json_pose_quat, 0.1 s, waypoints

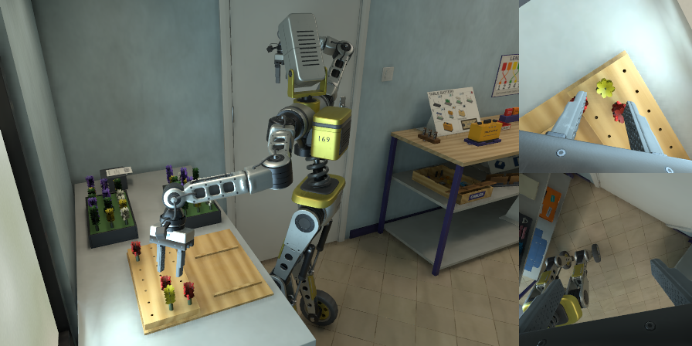R 297 -358 475, 0 0 -100, 0 -100 0, 110. L 140 750 158, -3 26 -97, 100 9 0, 48. Base. Camera -467 1410 839, 41 -81 -41, -89 -45 0
{"right": {"position": [0.297, -0.358, 0.475], "rotation": [0.000, 1.000, 0.000, 0.001], "gripper": 0.110}, "left": {"position": [0.140, 0.750, 0.158], "rotation": [0.097, -0.667, -0.733, -0.088], "gripper": 0.048}, "base": [0.000, 0.000, 0.000]}

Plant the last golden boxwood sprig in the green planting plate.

{"right": {"position": [0.297, -0.359, 0.475]}, "left": {"position": [0.140, 0.755, 0.137], "rotation": [0.097, -0.664, -0.736, -0.086]}}
